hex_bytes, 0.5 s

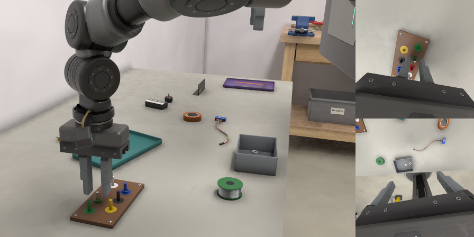R 181 81 910, 0 100 0, 12 0 99, 110. L -138 356 628, 0 100 0, -98 0 22, 24. Camera 393, 1 33 94, 100 -2 0

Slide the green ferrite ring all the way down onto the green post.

8008008008008008000007F98078A8800800800C82
